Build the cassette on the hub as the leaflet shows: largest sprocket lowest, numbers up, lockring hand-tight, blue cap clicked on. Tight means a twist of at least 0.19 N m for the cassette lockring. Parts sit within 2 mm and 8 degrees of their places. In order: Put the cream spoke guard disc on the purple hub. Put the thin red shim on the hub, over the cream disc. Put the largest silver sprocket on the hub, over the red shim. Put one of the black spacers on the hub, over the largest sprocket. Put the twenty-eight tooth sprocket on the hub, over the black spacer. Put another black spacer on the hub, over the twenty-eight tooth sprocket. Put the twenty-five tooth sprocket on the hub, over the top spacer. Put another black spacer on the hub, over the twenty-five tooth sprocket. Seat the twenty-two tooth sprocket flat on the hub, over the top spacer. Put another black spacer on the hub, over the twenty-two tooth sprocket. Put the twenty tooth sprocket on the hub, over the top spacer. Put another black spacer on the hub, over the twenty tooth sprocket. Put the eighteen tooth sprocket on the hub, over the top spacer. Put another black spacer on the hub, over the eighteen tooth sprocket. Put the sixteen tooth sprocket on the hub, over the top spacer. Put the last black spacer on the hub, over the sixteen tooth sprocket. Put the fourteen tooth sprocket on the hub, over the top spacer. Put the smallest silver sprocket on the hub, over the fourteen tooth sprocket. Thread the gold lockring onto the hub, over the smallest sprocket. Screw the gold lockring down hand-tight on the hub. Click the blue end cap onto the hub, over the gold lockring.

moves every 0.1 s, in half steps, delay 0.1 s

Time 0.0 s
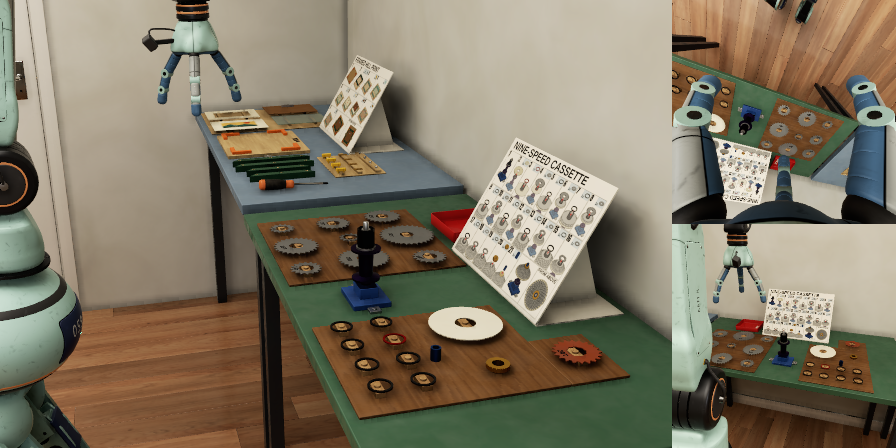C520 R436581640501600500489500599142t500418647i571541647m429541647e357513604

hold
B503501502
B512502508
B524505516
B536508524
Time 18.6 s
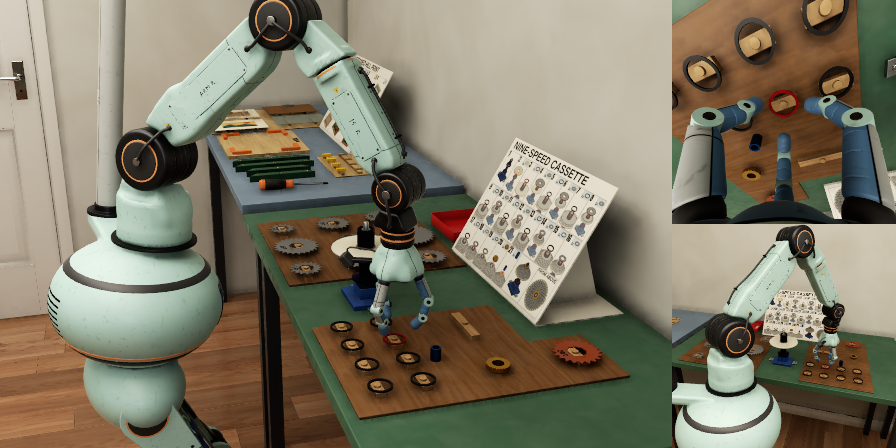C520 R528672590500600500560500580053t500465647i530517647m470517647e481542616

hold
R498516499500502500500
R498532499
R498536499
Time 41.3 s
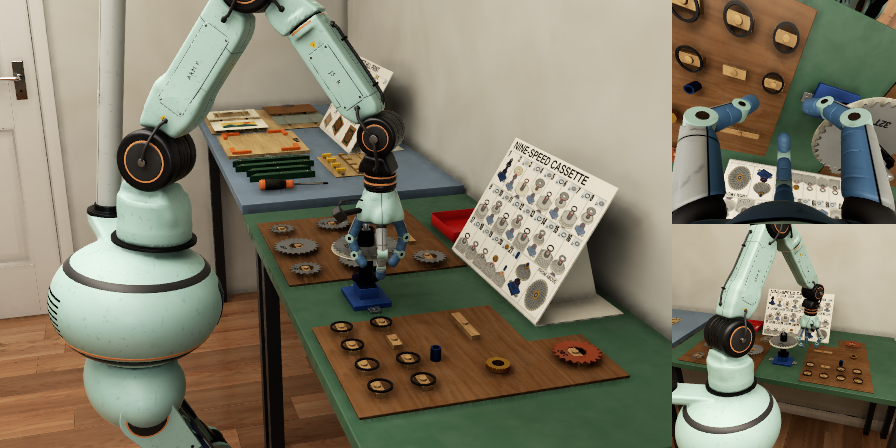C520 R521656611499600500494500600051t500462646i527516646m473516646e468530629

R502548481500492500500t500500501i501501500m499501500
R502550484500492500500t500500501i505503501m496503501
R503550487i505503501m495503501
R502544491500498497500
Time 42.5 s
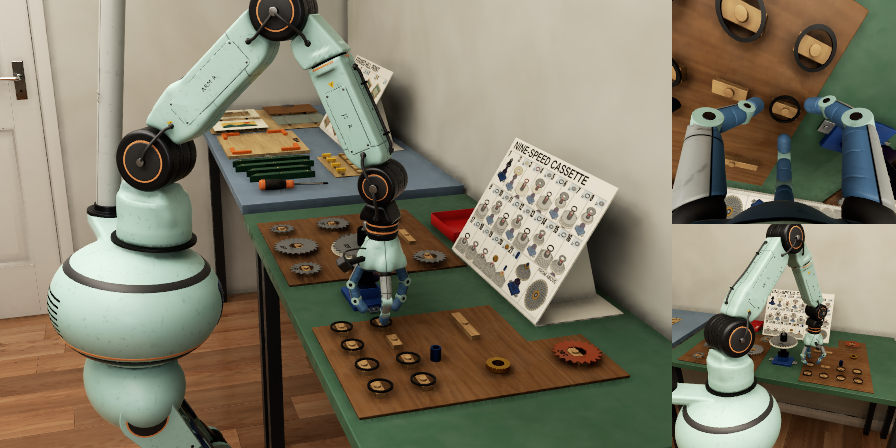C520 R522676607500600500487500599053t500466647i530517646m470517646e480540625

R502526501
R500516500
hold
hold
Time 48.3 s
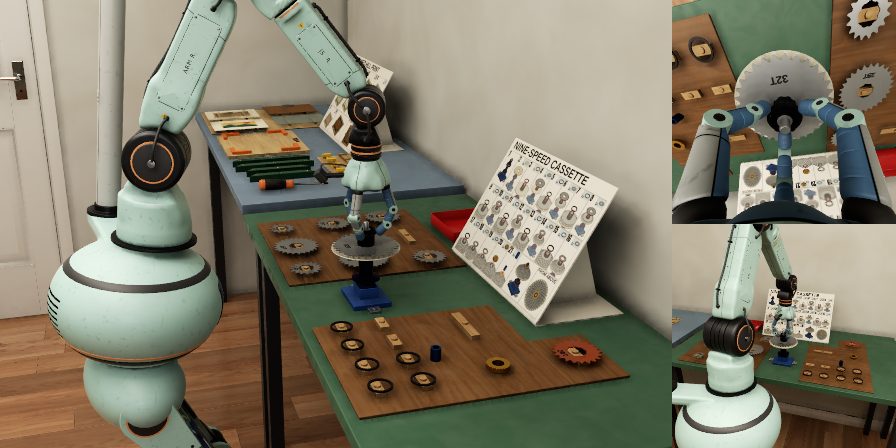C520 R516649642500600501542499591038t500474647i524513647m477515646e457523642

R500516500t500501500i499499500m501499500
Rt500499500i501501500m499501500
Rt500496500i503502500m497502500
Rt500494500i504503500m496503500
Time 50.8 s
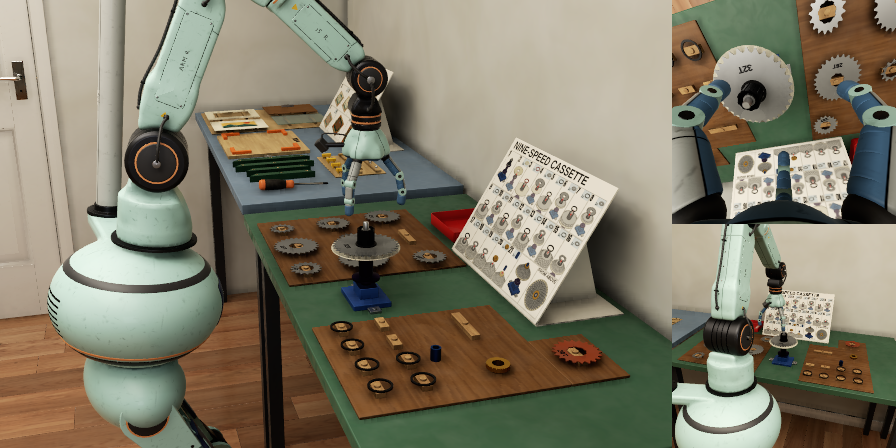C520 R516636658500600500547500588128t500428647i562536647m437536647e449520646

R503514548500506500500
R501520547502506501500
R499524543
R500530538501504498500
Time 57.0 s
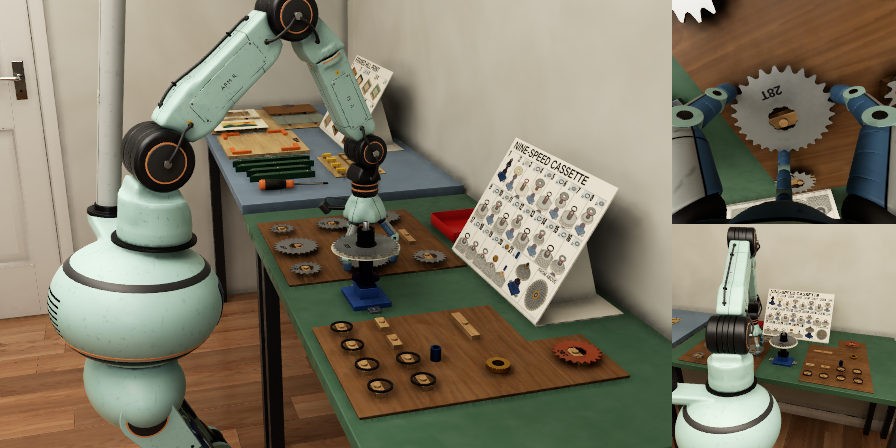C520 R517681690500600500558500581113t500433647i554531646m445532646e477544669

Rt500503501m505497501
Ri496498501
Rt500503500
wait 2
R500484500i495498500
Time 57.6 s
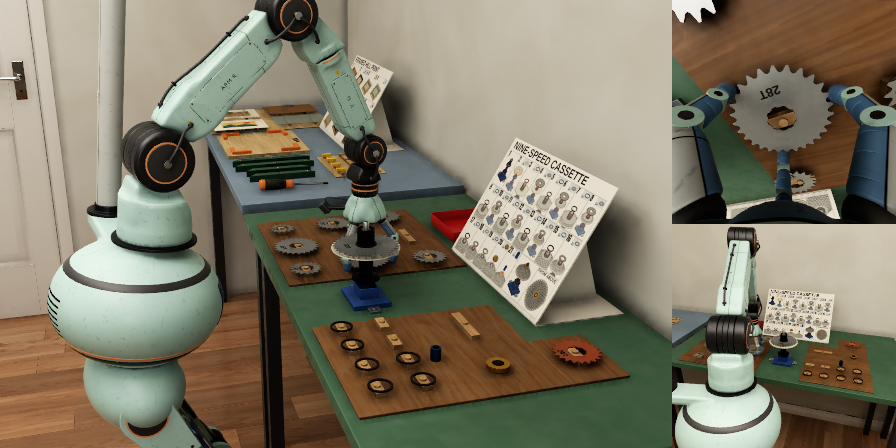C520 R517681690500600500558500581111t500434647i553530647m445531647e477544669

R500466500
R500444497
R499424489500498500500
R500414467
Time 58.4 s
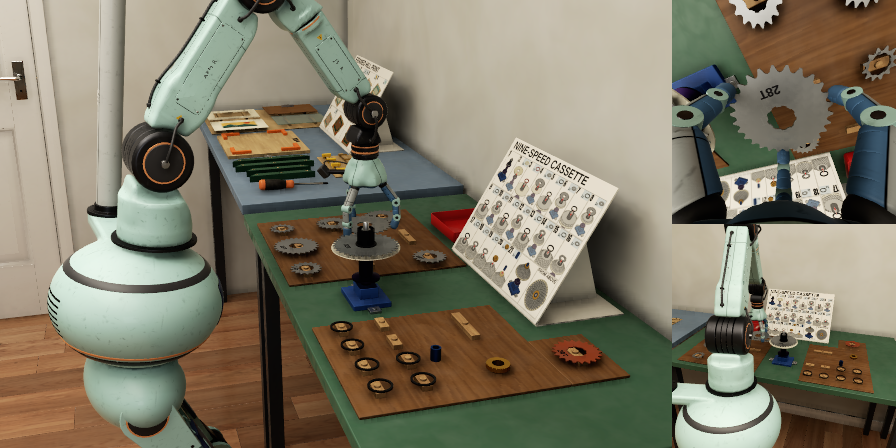C520 R517653678500600501557499582111t500434647i553530647m445531647e460526654

R500422429
R498438419498498496500
R496456405495498491500
R496476402493500487500
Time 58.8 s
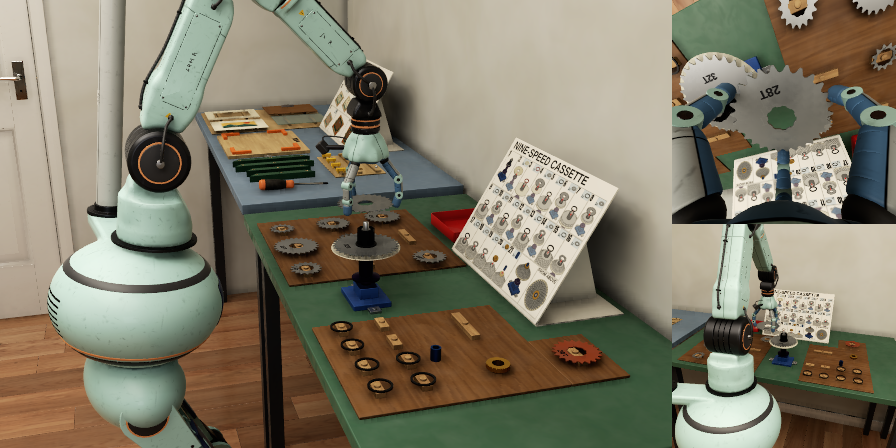C520 R516637661503600500556498583111t500434647i553530646m445531647e448519646

R495496412493500487500
R497518436495500491500i496498501m506499501
R498534460497500495500
R501540483
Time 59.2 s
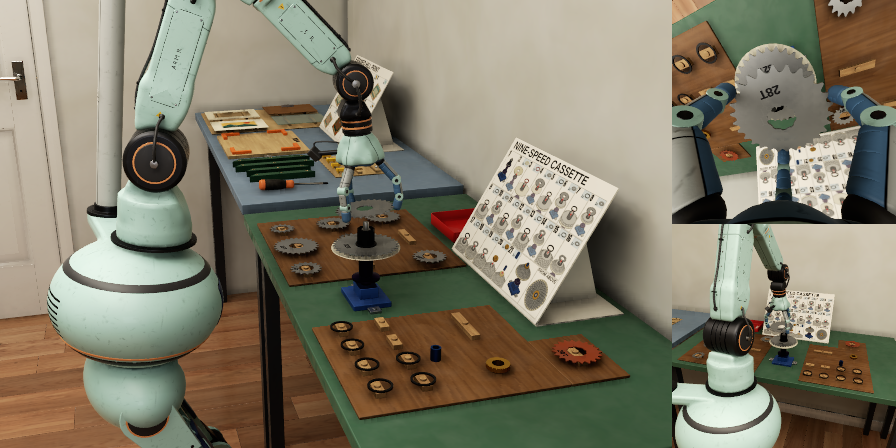C520 R515638645510599497556497583111t500434647i554531647m445531647e445518643

R501536496498500499500
R500522500
Ri494498500m504497500
hold
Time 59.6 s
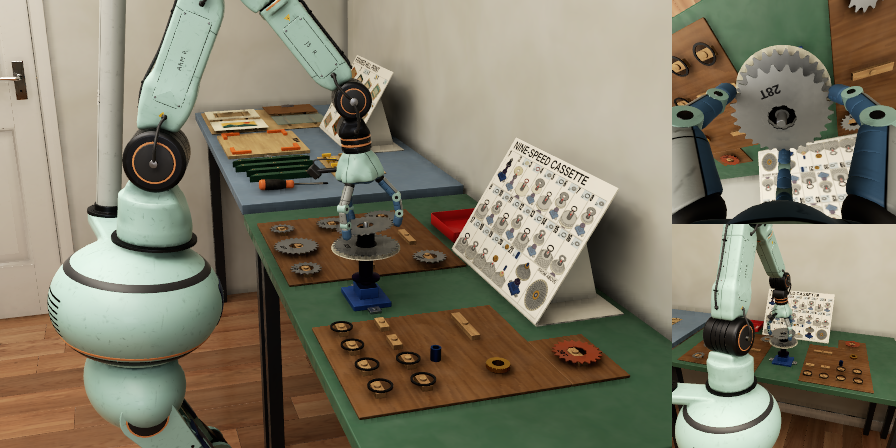C520 R516644643511599496556497583111t500434647i554531647m446532647e449519643

hold
R500500500
R500502500500502497500
R500502500500500497500
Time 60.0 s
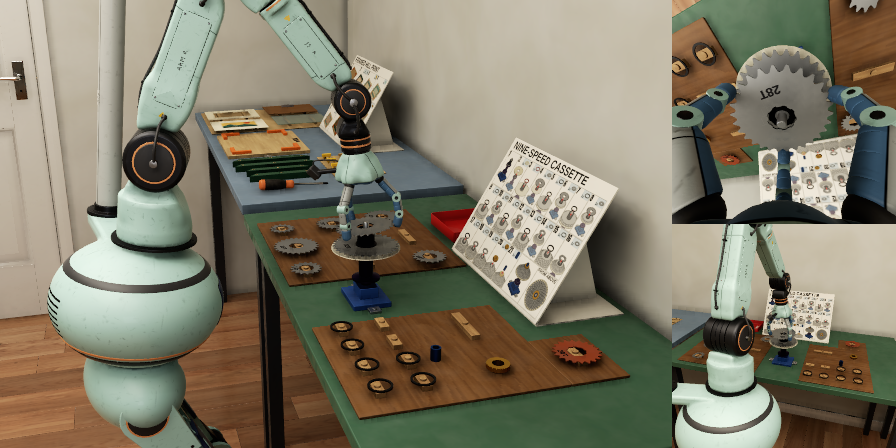C520 R516645643512599496556496583111t500434647i553531647m445531647e449519643

R499502502501496498500
R500502500500502500500
R501500498500508500500
R503500500
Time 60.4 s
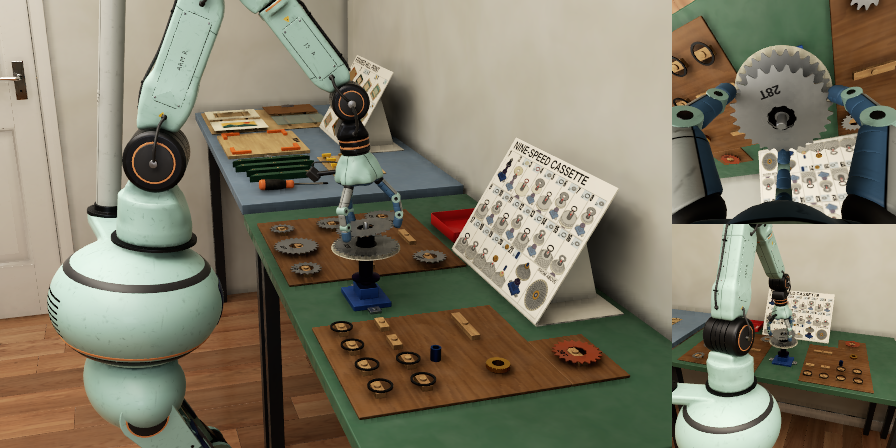C520 R516645643513599496557496582111t500434647i553531647m445531647e449520643

R503500500502498501500
R504500498502496507500
R504500498503498515500i496498500
R503502500504500518500
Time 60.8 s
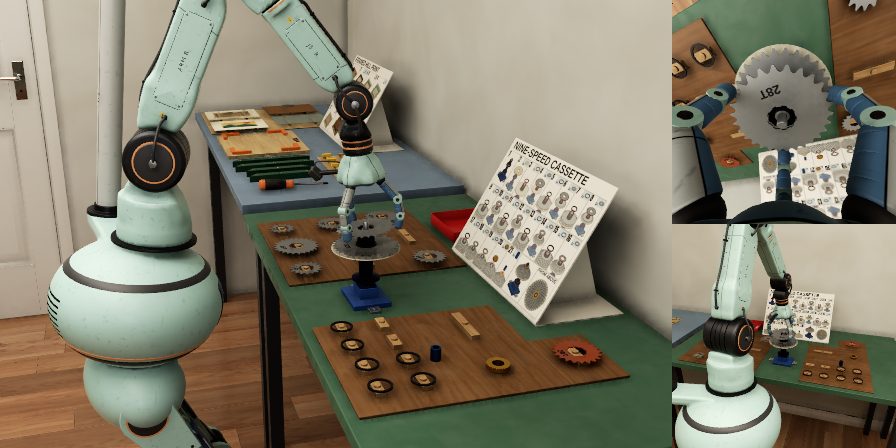C520 R516645643507600498557498582111t500434647i553531647m445531647e452521643

R503502500505500517500
R503502500503500510500
R500500500
hold
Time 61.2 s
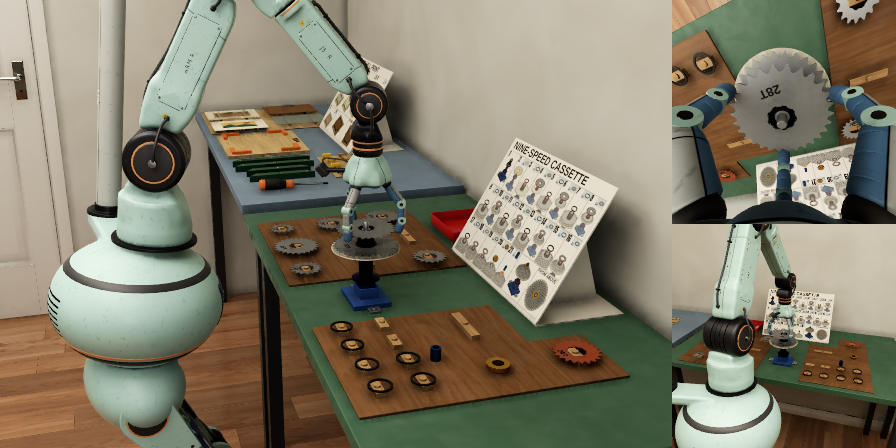C520 R516646643499600500557501582111t500434647i554531646m445531647e455522643

hold
R500496500
R500492500
R499494502500500497500
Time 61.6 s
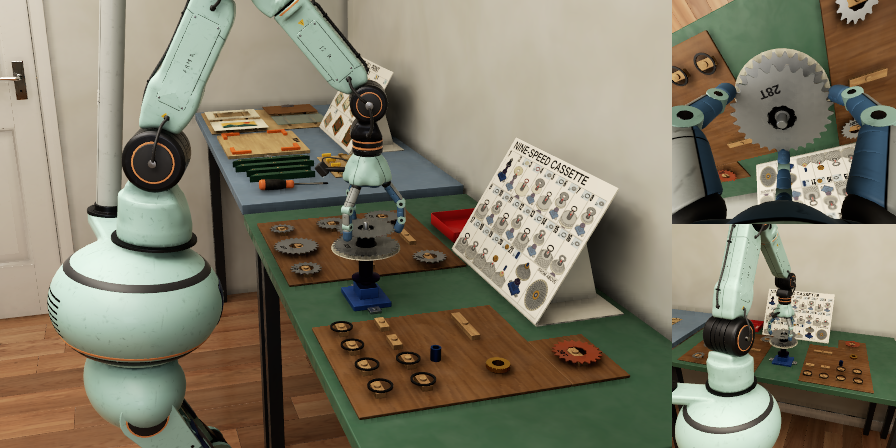C520 R516645643499600499557501582111t500434647i554531646m445531647e455522643

hold
R500498500498500496500
R498498499499500494500
R497498500499500494500
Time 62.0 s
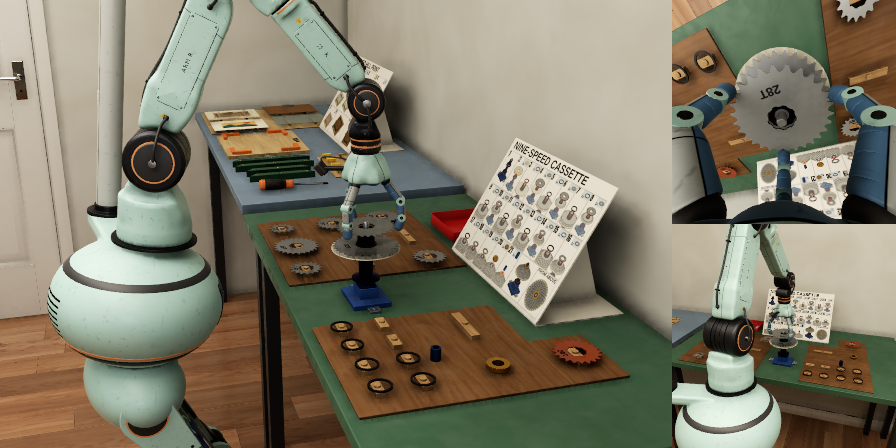C520 R516644643503600499557499582111t500434647i554531646m445531647e453521643

R497500500498500496500
R499500502498498496500
R500498500
R498498499500500497500
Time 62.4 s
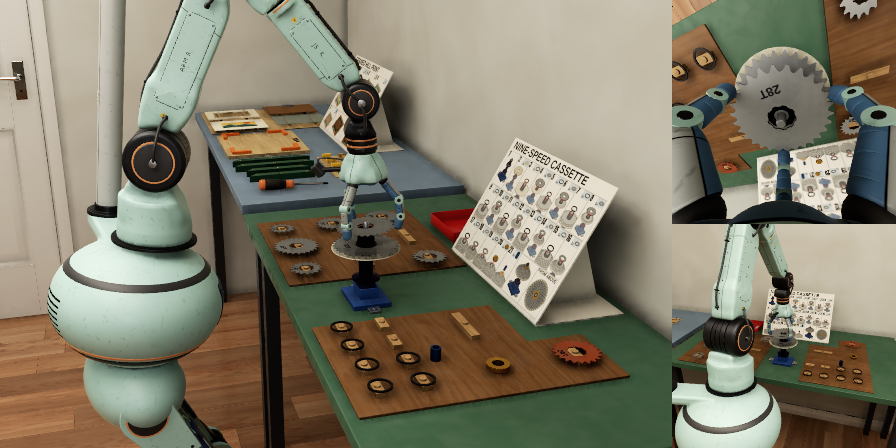C520 R516644643505600498556499583111t500434647i554531646m445531647e452521643

R498498499498500496500
R499498502499500494500i495498501m505499501
R499500502499500494500
R497500500498500496500
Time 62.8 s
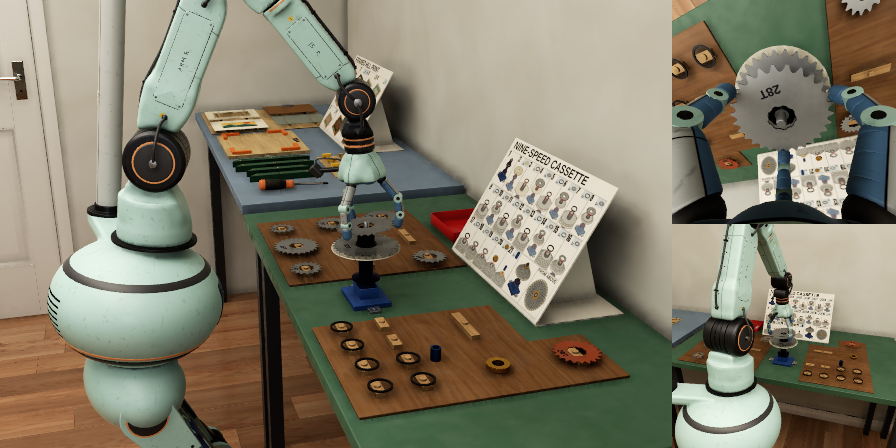C520 R516644643509600497556497583111t500434647i554531647m445532647e450520643

R497498500498500496500
R499498502498500496500
hold
R500500500500500497500
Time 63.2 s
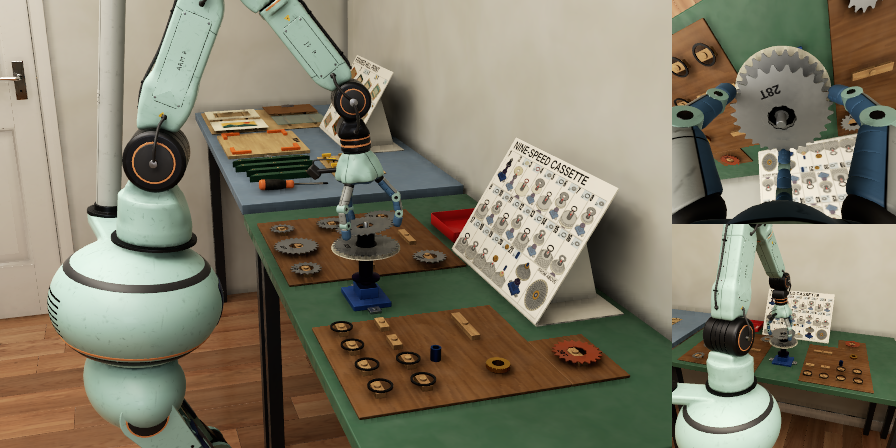C520 R515644643512599496556497583111t500434647i554531647m445532647e449519643

hold
hold
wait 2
R500502500
R498504499
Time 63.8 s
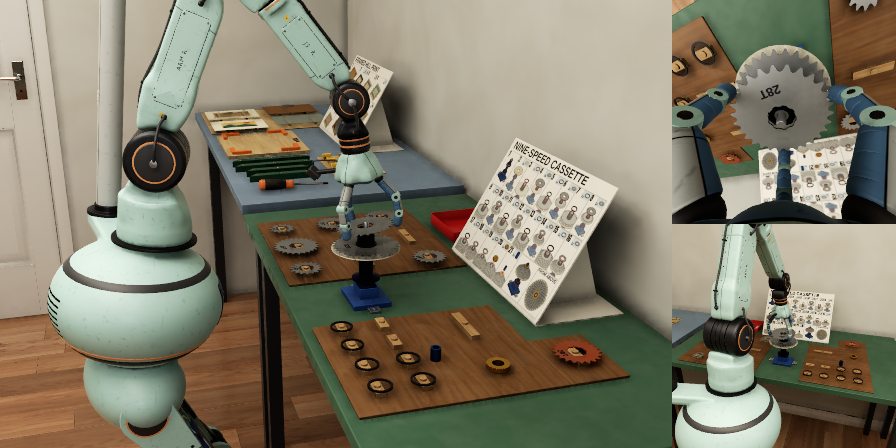C520 R516644643513599496556496583111t500434647i554531647m445532647e448519643

R498504499500498500500
R500502500500496500500
R503500500500502500500
R503500500502508501500m504497500
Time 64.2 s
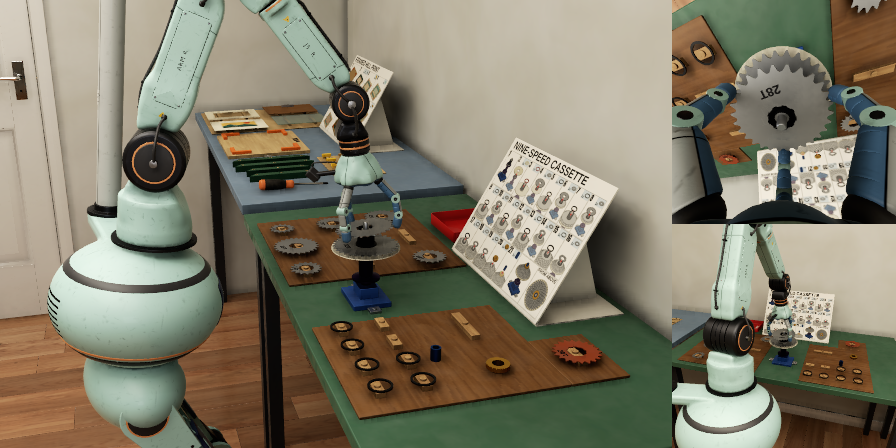C520 R515645643512599496555496584111t500434647i554531647m445532647e449519643

R503500500
R503500500500498500500
R503500500501496506500
R503500500503498515500
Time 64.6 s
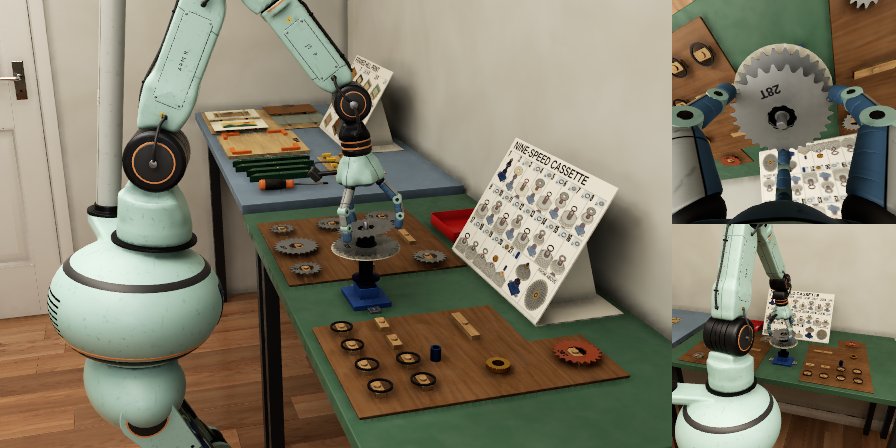C520 R516645643510599497556497583111t500434647i554531647m445531647e450520643

R504502498504500518500
R503502500505500517500
hold
R500500500502500504500
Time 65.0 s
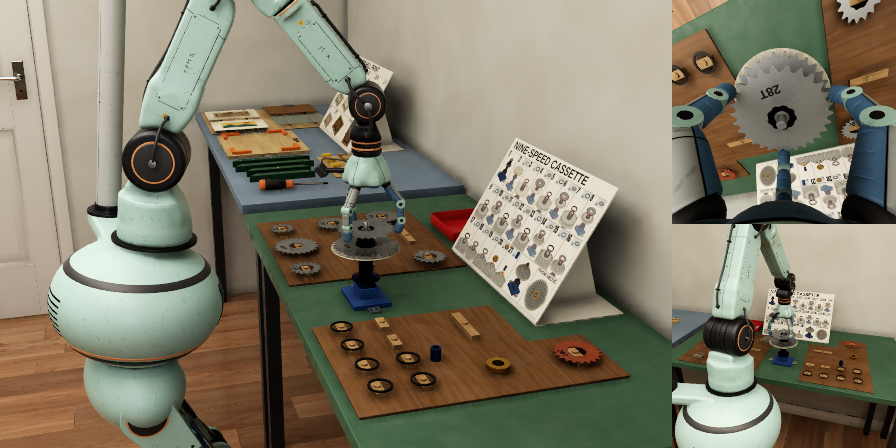C520 R516646643499600500556501583111t500434647i554531647m445531647e455522643

hold
hold
R500510500
R500522500
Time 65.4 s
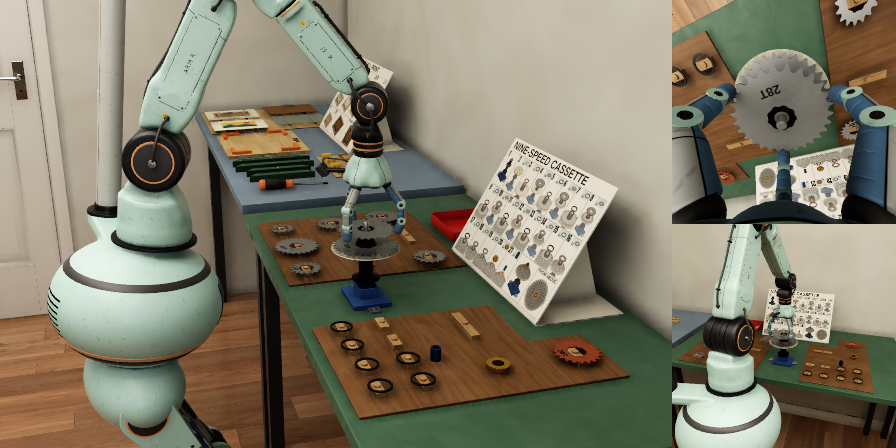C520 R516647643499600500556501583111t500434647i554531647m445531647e456523643

R500526500
R500524500t500502500i496499500m503499500
R498516499t500501500i499500500m501500500
Rt500499500i501501500m499501500
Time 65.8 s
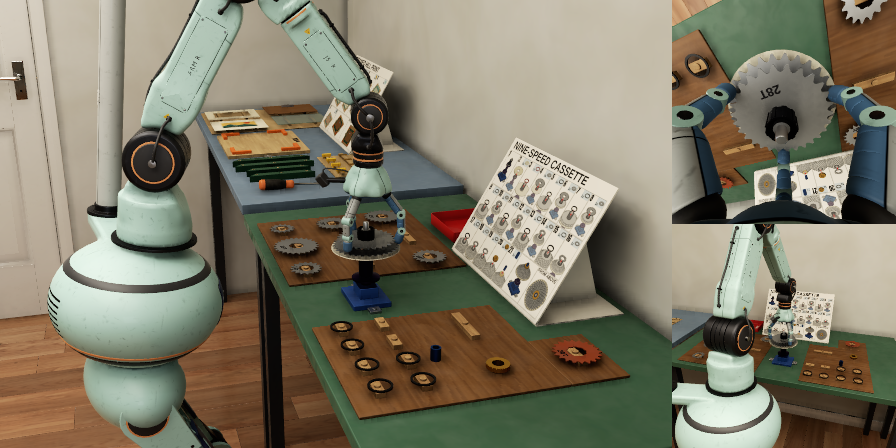C520 R516652643498600500556501583112t500434647i553531647m445532646e460524643

Rt500496500i503501500m497501500
Rt500494500i505502500m496502500
Ri507504500m494504500
hold
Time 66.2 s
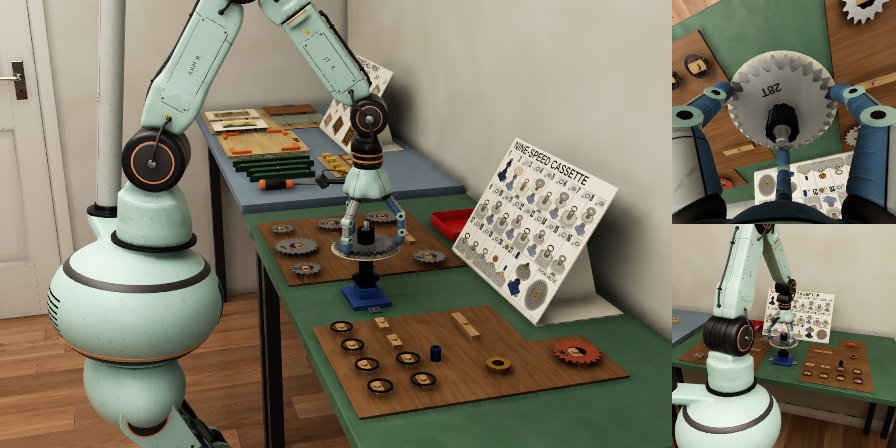C520 R516652643499600500556501583122t500429647i558533647m441534647e460524643

Rm497502500
Rt500501500
Rt500501500
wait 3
R500482500500500497500
R500460500t500506500i496498500m505497500
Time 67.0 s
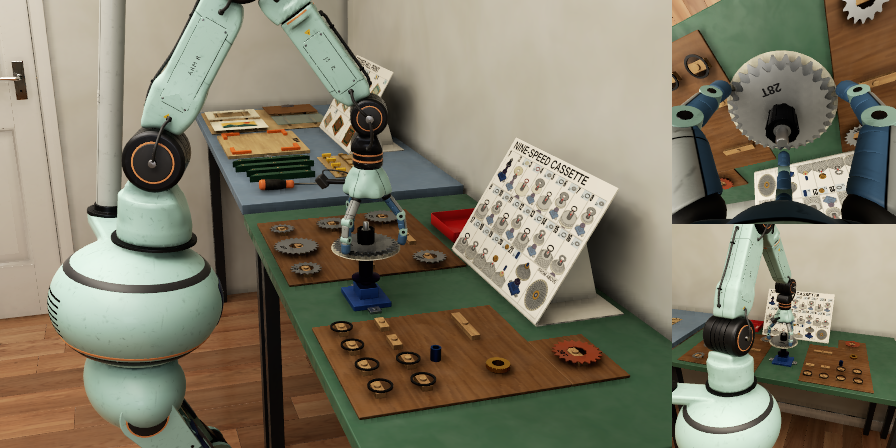C520 R516651643499600500556501583126t500429647i561535647m438536647e458524643

R498440499t500512500i491495500m510494500
R499430494i491495500m510494500
R495444481t500508500i491495500m510494500
R490466464500502500500t500504500i491494500m511494500
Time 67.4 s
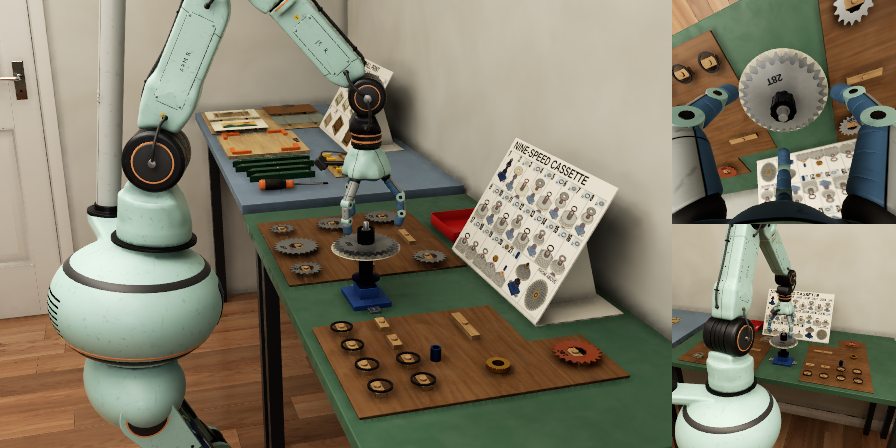C520 R516638642500600500556500583106t500439647i553531647m447530647e449519642

R488486454t500504500i490494500m511494500
R486496450t500505500i490494500m511494500
R484500452t500507500i490494500m510494500
R484502452500502500500t500508500i490494500m510494500
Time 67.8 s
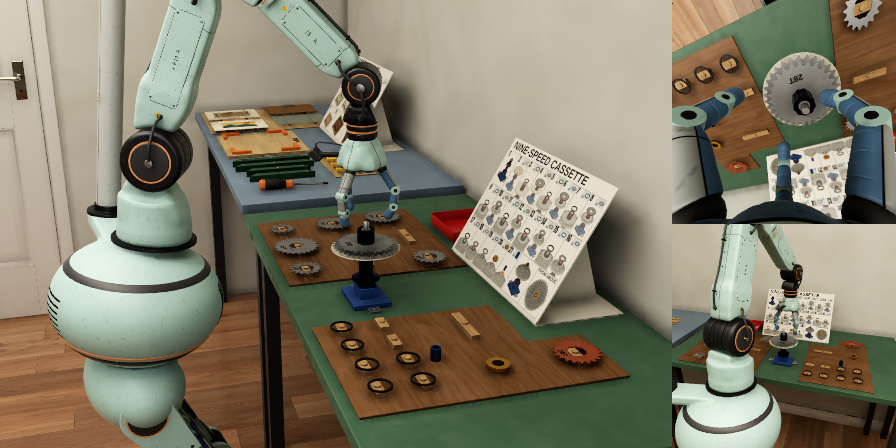C520 R513635632500600500557500582085t500445647i543524647m459524647e446518639

R486506453t500508500i489494500m509495500
R486512453499502502500t500511500i495497500m504498500
R486518453499502502500t500512500i495497500m504498500
R488524457t500512500
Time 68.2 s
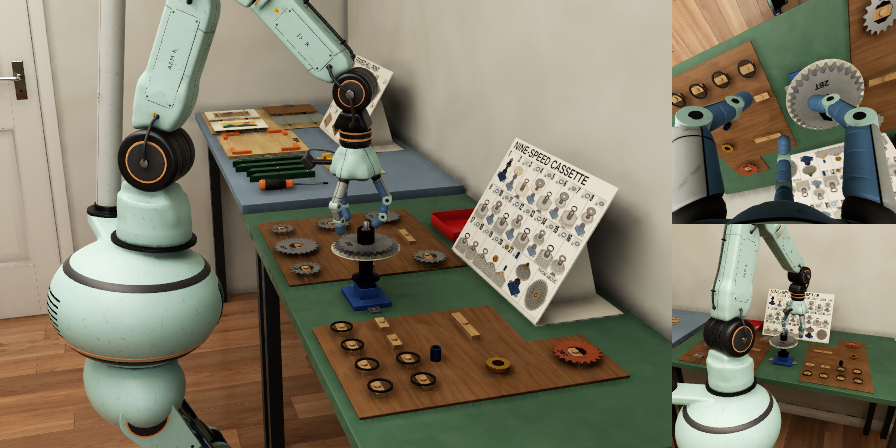C520 R509637622500600500558500581064t500456647i533519647m468519647e446518637

R489530463498502499500t500502500i493496499m506496499
R489536466t500504500i498499500m501499500
R491540470t500502500
R491542475
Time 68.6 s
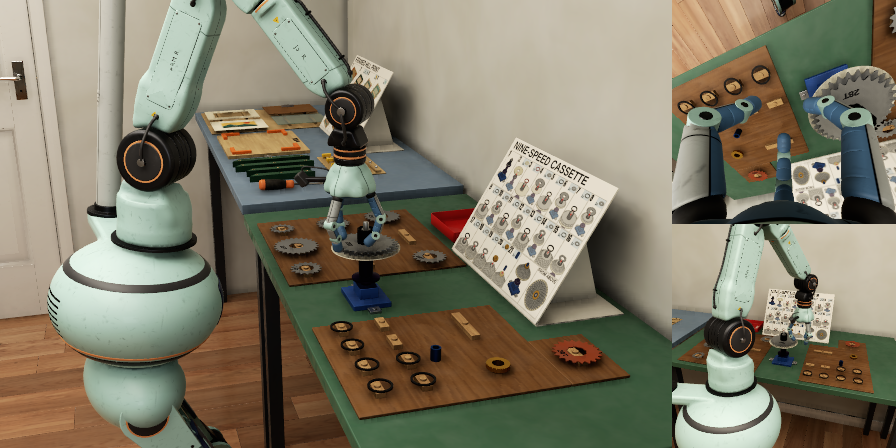C520 R507644614500600500559500581052t500463647i528516647m471516646e451520634

R493546477500502500500i501501500
R492546478
R492546478
R493546479
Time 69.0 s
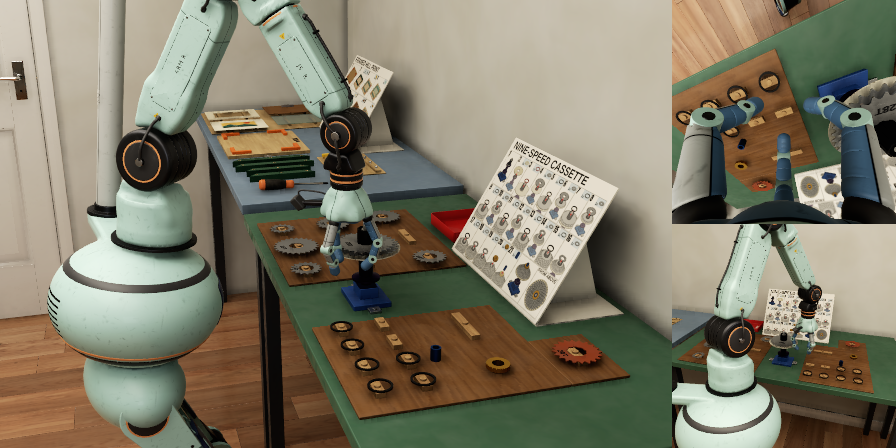C520 R505654608500600501560500580053t500465647i530517647m470517647e458524629

R493546479
R493546479498502499500
R494548482
R496548486499502502500
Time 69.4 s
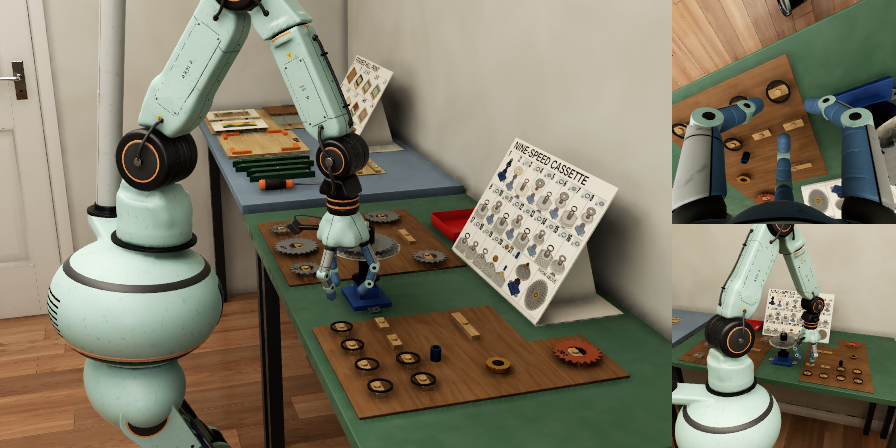C520 R504664604500600500560500580053t500465647i530517647m470517647e466528625

R497544490
R498538496
R498522499
hold
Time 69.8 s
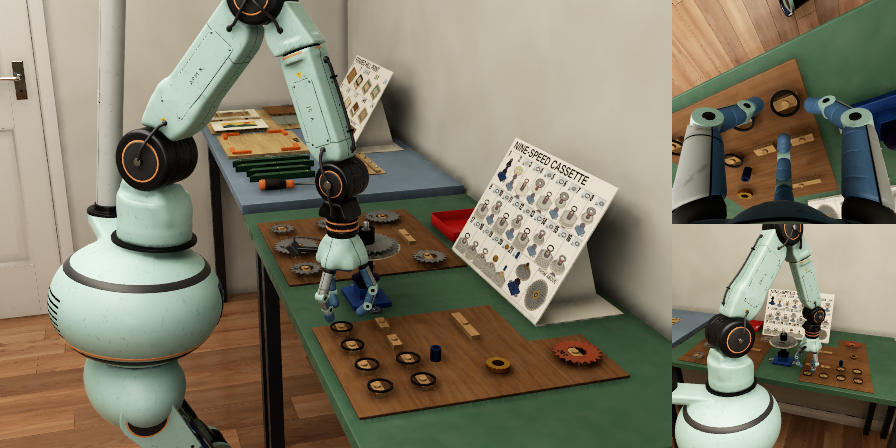C520 R503674602499600500561500579053t500465647i530517647m470517647e472533622

hold
R502512501
R502524501
R500530503
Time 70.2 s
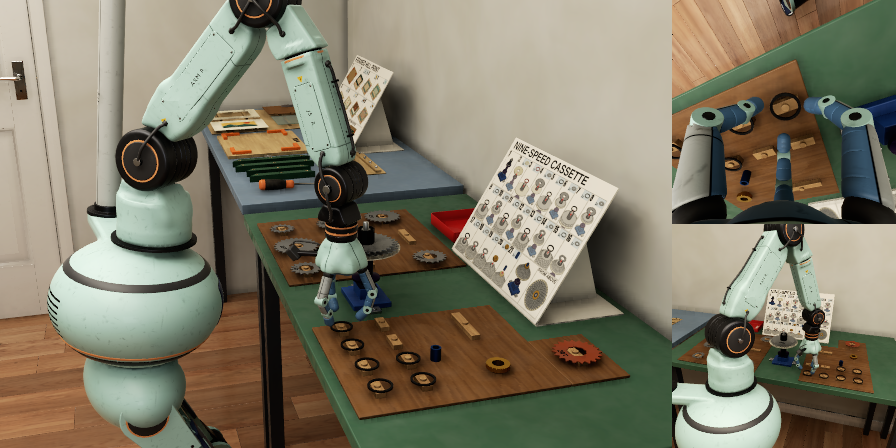C520 R503675602500600500561500579053t500465647i530517647m470517647e472534622

R500526500
R500516500
hold
hold
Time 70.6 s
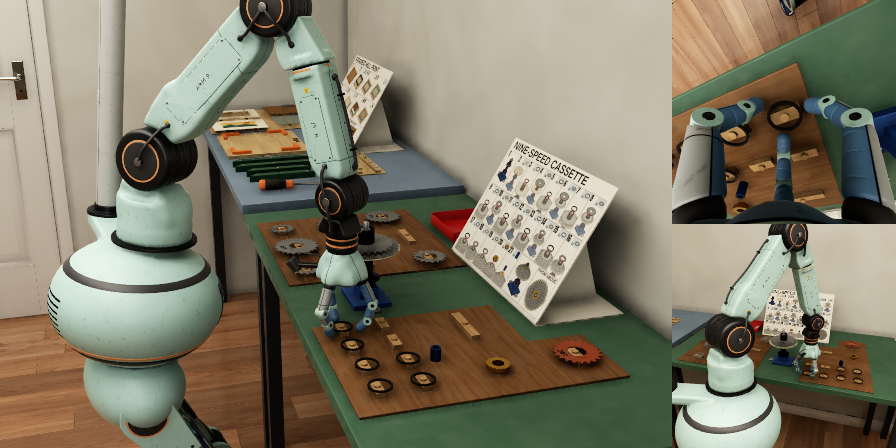C520 R503680603499600500561500579053t500465647i530517647m470517647e476537620

Rt500505500i495497500m504498500
hold
Rt500505500m504498500
Rt500505500i495497500m504498500
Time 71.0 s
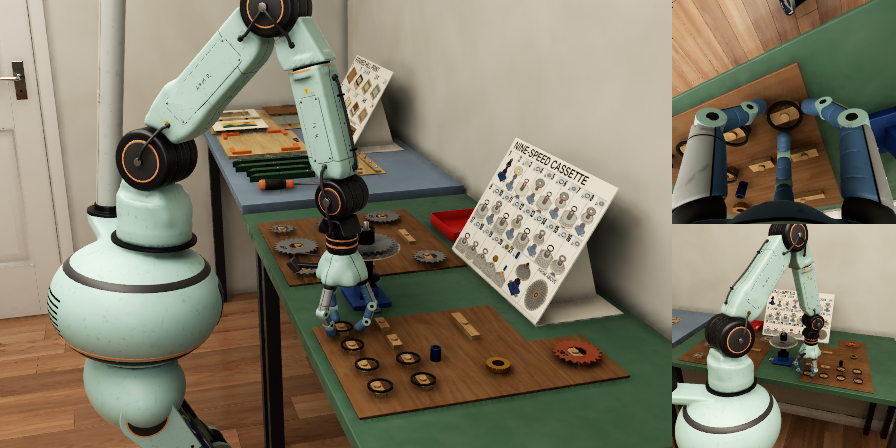C520 R503680603500600500561500579044t500470647i526515647m473515647e476537620

Rt500505500i495497500m504498500
Rt500505500i499499500m504498500
Rt500501500i498499499m501500500
Rt500503498i494496497m505497498
